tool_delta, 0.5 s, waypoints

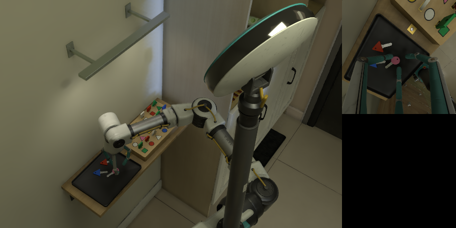R -189 1480 1018, 4 100 3, 88 -2 -47, 42, tips 0 -27 199, 24 14 199, -24 14 199. Base. Camera 1514, 2 74 67, 100 -3 0

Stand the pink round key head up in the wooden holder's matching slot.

R499500518500500499501t500500500i500500500m500500500 B500500500
